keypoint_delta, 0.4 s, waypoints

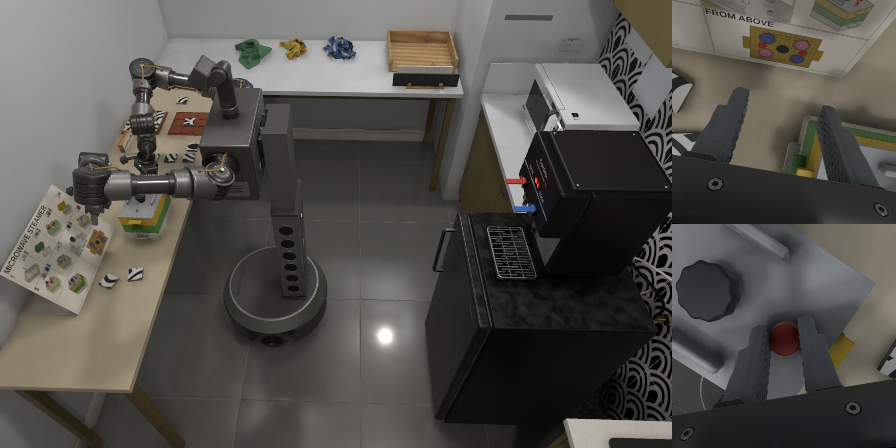R -797 1366 1389, -26 94 -23, -67 0 74, 23. L -905 1318 1181, -34 94 2, 5 0 100, 53. Base. Camera 1522, 0 76 65, 100 0 0

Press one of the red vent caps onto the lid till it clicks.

R499515500486500516516500483 L500500500 B500500500
